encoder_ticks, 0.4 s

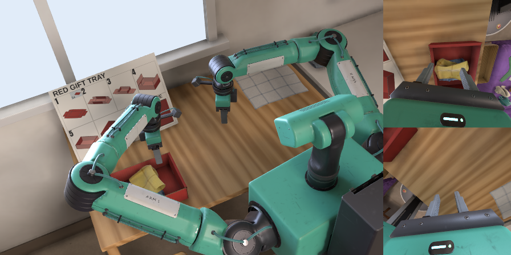R joints 107 21 -91 99 106 -93 24, 532 -14 939, 0 0 -100, 81 -58 0, 38. L joints 127 44 -124 105 116 -81 -60, 548 250 904, -7 1 -100, -93 36 7, 68. Torso joints 454. Base. Camera -402 554 2040, 63 -29 -72, -51 -86 -9
3266,2285,1018,3173,3259,993,2322,38,3490,2552,642,3248,3367,1123,1362,68,454,0,0,2048

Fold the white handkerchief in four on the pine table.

3247,2355,1027,3184,3241,972,2089,38,3467,2598,642,3267,3342,1110,1532,72,454,0,0,2048
